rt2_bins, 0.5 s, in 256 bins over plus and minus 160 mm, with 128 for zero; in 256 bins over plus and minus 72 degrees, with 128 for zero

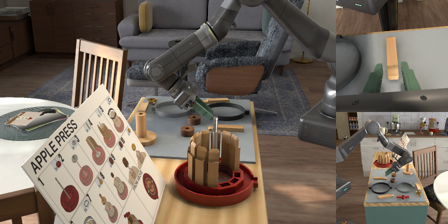R 395 330 64, -67 -37 -64, -49 87 0, 33. Base. Camera -258 1418 561, 56 -74 -36, -80 -60 -1

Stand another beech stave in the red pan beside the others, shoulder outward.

0 124 126 110 128 128 128 179 128 128 128
